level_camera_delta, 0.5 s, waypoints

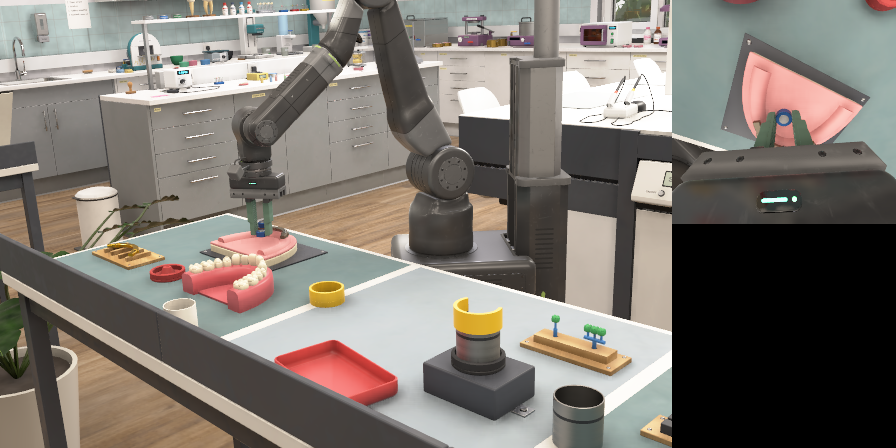R -185 453 1607, 0 100 0, -95 0 31, 22. Base. Camera 515, -1 27 96, 100 5 0

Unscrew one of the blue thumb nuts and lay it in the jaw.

R500520500500538501478 B500500500
